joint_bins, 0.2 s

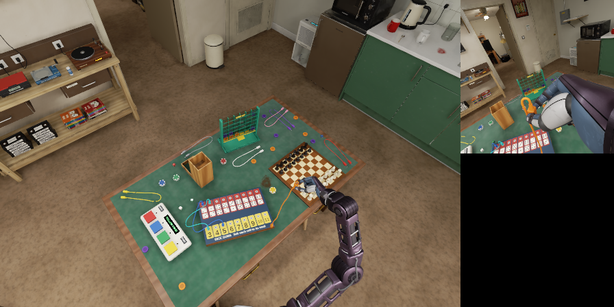R joints 150 62 -97 68 105 -80 64, 476 -355 562, 45 69 -57, 84 -54 0, 1, tips 13 29 104, 13 49 106, 5 37 55, -9 35 49, -18 35 44. Torso joints 539. Base. Camera 81 54 1472, 56 -18 -81, -30 -95 0

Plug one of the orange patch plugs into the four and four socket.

120 124 129 127 130 135 127 1 128 128 128 128 128 128 128 128 128 128 128 128 128 128 128 128 128 128 128
